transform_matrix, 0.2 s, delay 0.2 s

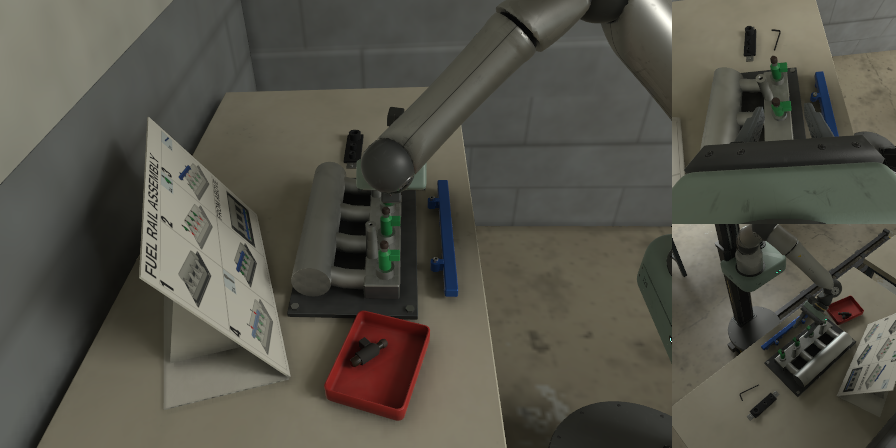R 567 -140 131, -1 -75 -66, -100 1 0, 58. Camera 542 707 729, 12 -77 -63, -99 -10 -8
matrix: -0.006 -1.000 -0.010 0.567 -0.657 0.011 -0.754 -0.140 0.754 0.003 -0.657 0.131; gripper: 0.058

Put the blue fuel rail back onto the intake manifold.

matrix: 0.003 -1.000 -0.005 0.500 -0.945 -0.001 -0.326 -0.126 0.326 0.006 -0.945 0.108; gripper: 0.046
